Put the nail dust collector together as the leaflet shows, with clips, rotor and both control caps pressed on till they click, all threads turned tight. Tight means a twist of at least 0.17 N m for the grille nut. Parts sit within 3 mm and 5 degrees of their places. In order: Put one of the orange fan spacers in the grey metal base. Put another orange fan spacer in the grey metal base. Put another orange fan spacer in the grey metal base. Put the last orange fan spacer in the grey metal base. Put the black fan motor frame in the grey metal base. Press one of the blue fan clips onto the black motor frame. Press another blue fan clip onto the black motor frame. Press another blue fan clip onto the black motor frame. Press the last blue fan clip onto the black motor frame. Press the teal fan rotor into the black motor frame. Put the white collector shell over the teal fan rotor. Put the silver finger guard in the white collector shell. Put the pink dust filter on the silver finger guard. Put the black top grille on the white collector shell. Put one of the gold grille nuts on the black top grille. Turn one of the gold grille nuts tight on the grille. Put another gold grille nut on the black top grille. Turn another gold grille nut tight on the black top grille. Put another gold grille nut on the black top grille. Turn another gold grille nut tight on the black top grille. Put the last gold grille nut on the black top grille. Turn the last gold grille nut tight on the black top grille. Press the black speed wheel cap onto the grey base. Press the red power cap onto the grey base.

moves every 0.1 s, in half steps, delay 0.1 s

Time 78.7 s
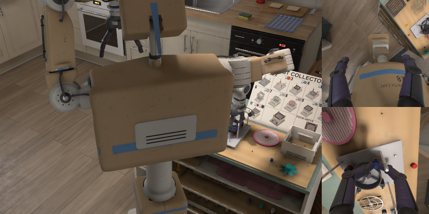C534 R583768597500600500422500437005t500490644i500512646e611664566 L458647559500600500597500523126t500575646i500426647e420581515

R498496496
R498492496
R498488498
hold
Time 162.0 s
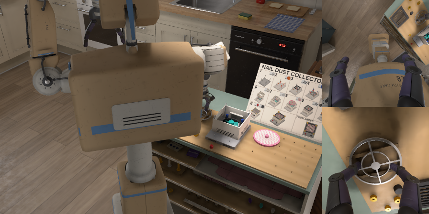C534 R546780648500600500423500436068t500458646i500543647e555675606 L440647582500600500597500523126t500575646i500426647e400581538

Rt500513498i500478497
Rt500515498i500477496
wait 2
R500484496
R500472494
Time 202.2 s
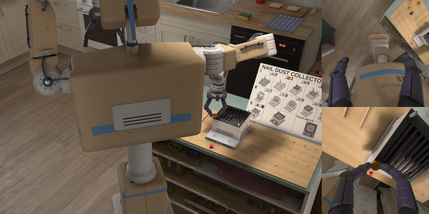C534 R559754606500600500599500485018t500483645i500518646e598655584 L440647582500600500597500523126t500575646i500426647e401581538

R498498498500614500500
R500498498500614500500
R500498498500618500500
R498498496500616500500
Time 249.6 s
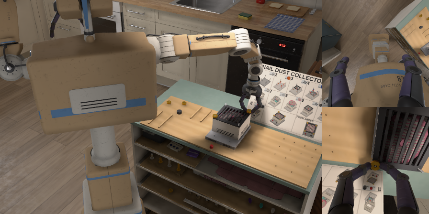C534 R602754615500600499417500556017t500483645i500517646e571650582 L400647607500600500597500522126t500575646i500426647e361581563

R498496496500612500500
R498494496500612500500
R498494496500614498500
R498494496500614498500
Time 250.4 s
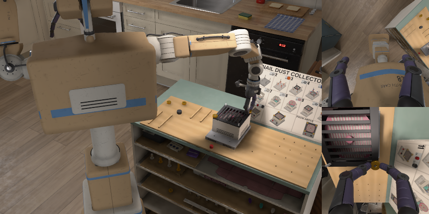C534 R602754615500600500568501574017t500483645i500517646e571650582 L400647607500600500597500522126t500575646i500426647e361581563

R498494496500614498500
R498494498500604498500
R498494498500566500500
hold
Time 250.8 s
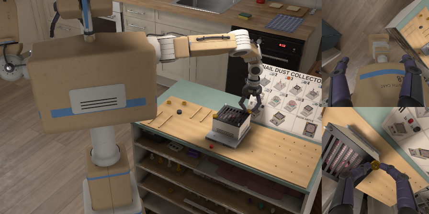C534 R602754615500600500600500504017t500483646i500517646e571651582 L400647607500600500597500522126t500575646i500426647e361581563

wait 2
Rt500507497i500489496
Rt500499500i500499500
Rt500498500i500502500
Rt500497500i500504500
R496496496t500497500i500504500
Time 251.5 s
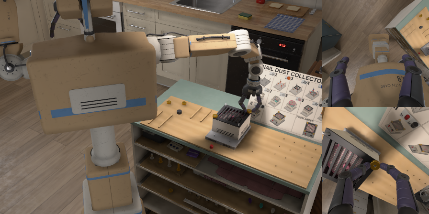C534 R602754615500600500600500500022t500480646i500518646e571651582 L400647607500600500597500522126t500575646i500426647e361581563

Ri500503500
Ri500503500
Rt500499500
R498496498500474500500t500499500
R498494498500430500500
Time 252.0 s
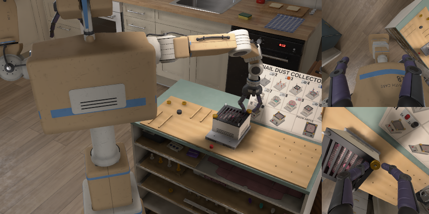C534 R602754615499600500600501500029t500477646i500522646e571651582 L400647607500600500597500522126t500575646i500426647e361581563

R496494498500398500500
R496496496500388500500
R498496496500388500500
R498496498500384502500
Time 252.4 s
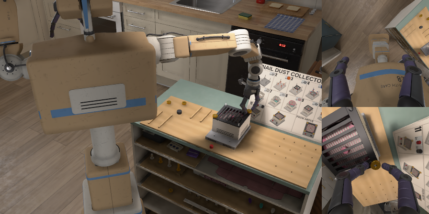C534 R601754615500600499578501562030t500476646i500523646e571650582 L400647607500600500597500522126t500575646i500426647e361581563

R498496498500386502500
R498496498502386502500
R498496496502390500500
R498496496500390500500
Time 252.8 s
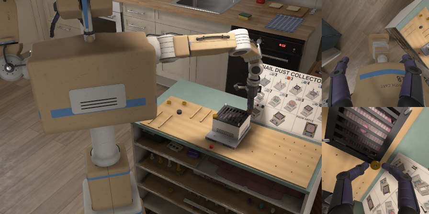C534 R602754615499600500502501600030t500476646i500523646e571650582 L400647607500600500597500522126t500575646i500426647e361581563

R498496498500386500500
R498498496500388500500
R496496496500386500500
R496496498500384500500
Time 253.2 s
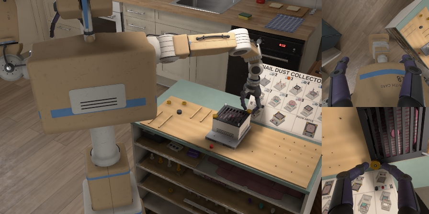C534 R602754615500600499426500568030t500476646i500523646e571650582 L400647607500600500597500522126t500575646i500426647e361581563

R498496498502388500500
R498496498502386502500
R498496496500388500500
R498496496500388500500
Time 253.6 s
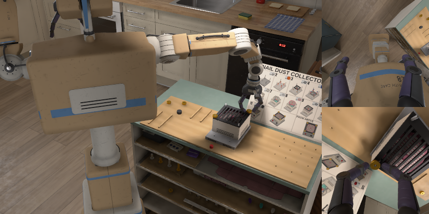C534 R602754615499600500401499487030t500476646i500523646e571649582 L400647607500600500597500522126t500575646i500426647e361581563

R498496496500388500500
R498496498500388500500
R498496498500386500500
R498498496500388502500
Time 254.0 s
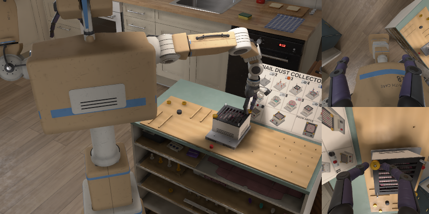C534 R602754615500600499446499416030t500476646i500523646e571649583 L400647607500600500597500522126t500575646i500426647e361581563

R496498496502386502500
R496496496502386500500
R498496498502386500500t500502499i500497499
R498498498500386500500t500507498i500490497
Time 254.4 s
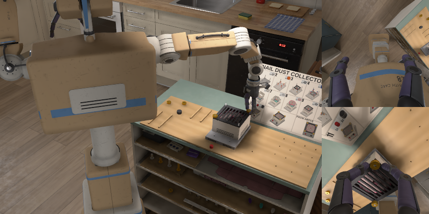C534 R601754615500600499528499404030t500476646i500523646e571649583 L400647607500600500597500522126t500575646i500426647e361581563

R498500498500412500500t500504500i500496500
R498498496500460500500t500503501i500498501
R498496496500490500500t500500501i500499500
R498496496t500506498i500490497
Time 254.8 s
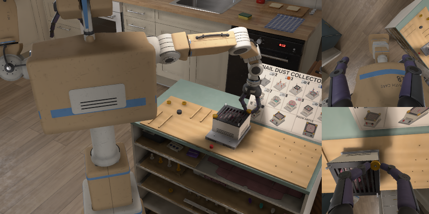C534 R602754615500600499578500438021t500481646i500519646e571649583 L400647607500600500597500522126t500575646i500426647e361581563

Rt500511495i500482493
Rt500513494i500481492
R498496496500526500500t500514495i500480492
R496496496500572500500
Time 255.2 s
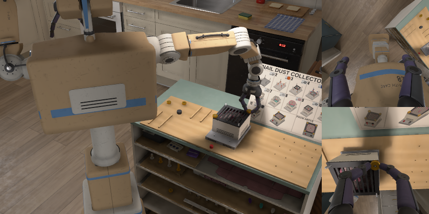C534 R602754615500600499577499436017t500482645i500516645e571649583 L400647607500600500597500522126t500575646i500426647e361581563

R498496498500602500500
R498496498500610498500
R498496496500610498500
R498496496500614498500
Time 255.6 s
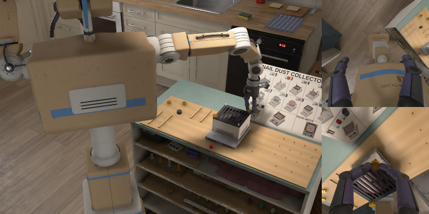C534 R602754615500600499512499401017t500482645i500516645e571649583 L400647607500600500597500522126t500575646i500426647e361581563

R498496496500614498500
R498496496500612498500
R498496496500614500500
R498496496500614500500
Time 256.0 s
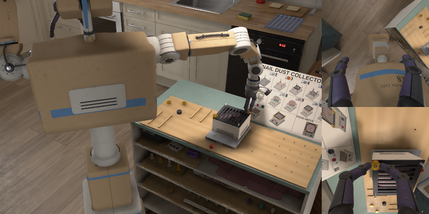C534 R602754615500600499433499426017t500482645i500516645e571649583 L400647607500600500597500522126t500575646i500426647e361581563

R498496496500612500500
R498496496500612498500
R498496496498614498500e500512500 Le506500502
R498496496500614500500
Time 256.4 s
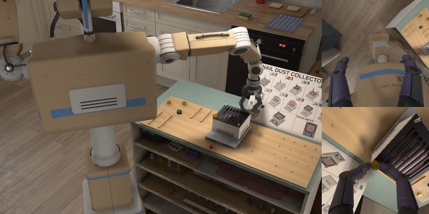C534 R602754615500600500400500502017t500483645i500517646e571649583 L400647607500600500597500522126t500575646i500426647e361581563

R498496498500620500500
R498496496500614500500
R498496496500612500500
R498496496498614500500
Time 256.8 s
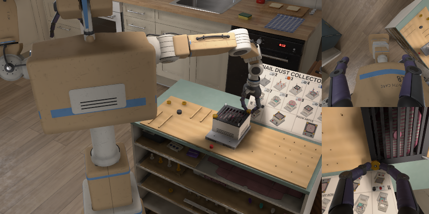C534 R602755615499600500437500578017t500483645i500517646e571650582 L400647607500600500597500522126t500575646i500426647e361581563

R498496496498612500500
R498496496500612498500
R498494496500614498500
R496494496500614498500
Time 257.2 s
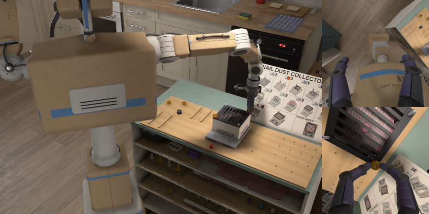C534 R602755615500600499518501598017t500483645i500517646e571650582 L400647607500600500597500522126t500575646i500426647e361581563

R496496496500614500500
R498496496500614500500
R498494498500614498500
R498494498500612498500
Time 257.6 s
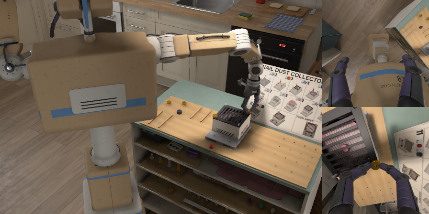C534 R602755615500600499586501551017t500483645i500517646e571650582 L400647607500600500597500522126t500575646i500426647e361581563

R498496498500588500500
R498496498500540500500
R498494496500510500500
hold
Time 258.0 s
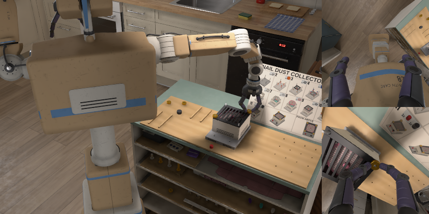C534 R602755615500600499600500502017t500482646i500517646e571650583 L400647607500600500597500522126t500575646i500426647e361581563

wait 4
R496494496
hold
hold
Rt500507497i500489496
Rt500500501i500499500
R498494496t500498500i500502500
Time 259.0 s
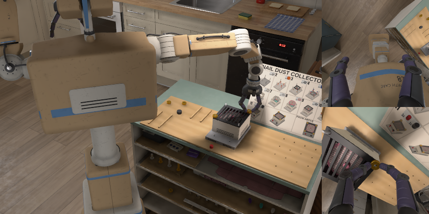C534 R602754615499600499600501503018t500482646i500517646e571650582 L400647607500600500597500522126t500575646i500426647e361581563

Rt500496500i500504500
hold
hold
Rt500498500i500502500
Ri500502500
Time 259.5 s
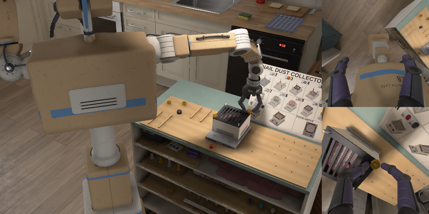C534 R602754615499600499600501502026t500478646i500521646e571650582 L400647607500600500597500522126t500575646i500426647e361581563

R496496498502474500500
R496494498502430500500t500499500
R498494496500400500500
R500496496500390500500
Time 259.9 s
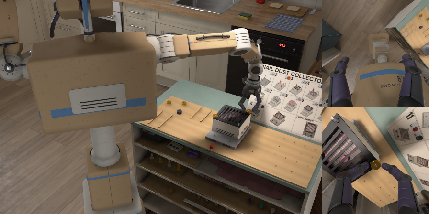C534 R601754615500600499593501537030t500476646i500523646e571650582 L400647607500600500597500522126t500575646i500426647e361581563

R498496498500390500500
R498496498500388500500
R498496496500388502500
R498496496502388502500
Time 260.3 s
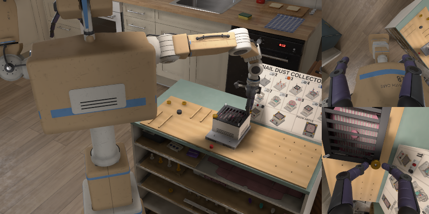C534 R602754615500600499534501594030t500476646i500523646e571649582 L400647607500600500597500522126t500575646i500426647e361581563

R498496496502388500500
R496496498500390500500
R496496498500390500500
R498496498500390500500
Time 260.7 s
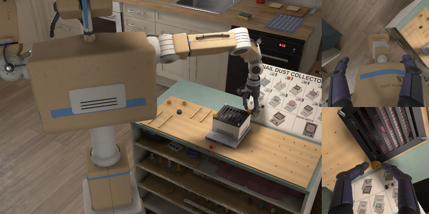C534 R602754615500600499451500587030t500476646i500523646e571649582 L400647607500600500597500522126t500575646i500426647e361581563

R498496496500390500500
R498498496500388502500
R498496496500388502500
R498496496500390500500
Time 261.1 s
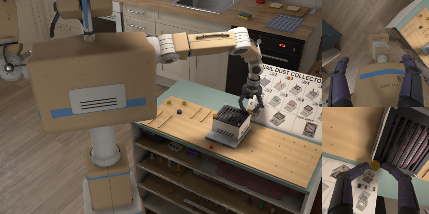C534 R602754615499600499402499521030t500476646i500523646e571649583 L400647607500600500597500522126t500575646i500426647e361581563

R498496498502386500500
R496496498502388500500
R496496496502386500500
R498496496500390500500
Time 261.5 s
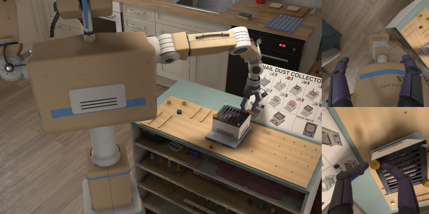C534 R601754615500600500421499439030t500476646i500523646e571648583 L400647607500600500597500522126t500575646i500426647e361581563

R498496498500390500500
R498498496500388500500
R498498496500390500500
R498496498502388502500
